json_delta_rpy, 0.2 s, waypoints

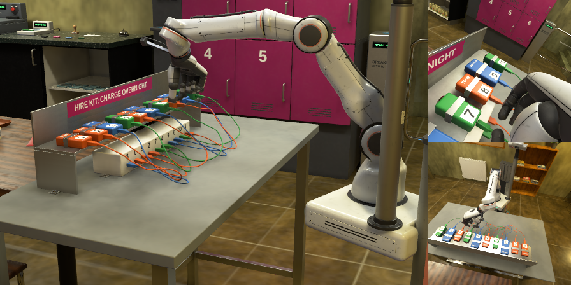R 719 208 979, 16 7 -98, 41 -91 0, 7, tips 24 46 154, 25 88 156, 9 62 106, -14 57 94, -30 55 84. Base. Camera -797 1453 1401, 70 -66 -28, -68 -73 0

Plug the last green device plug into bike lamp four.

{"arm": {"position": {"x": 13.6, "y": 5.7, "z": -19.8}, "rotation": {"roll": 0.0, "pitch": 0.2, "yaw": 0.4}, "thumb": {"thumb_x": 0.0, "thumb_y": 0.3, "thumb_z": -0.8}, "index": {"index_x": 0.3, "index_y": -0.2, "index_z": 0.3}, "middle": {"middle_x": -0.2, "middle_y": 0.0, "middle_z": -0.1}, "ring": {"ring_x": -0.1, "ring_y": 0.0, "ring_z": -0.6}, "little": {"little_x": 0.2, "little_y": -0.7, "little_z": -0.6}}, "base": {"forward": -0.3, "left": -0.1, "turn_left": 0.0}}
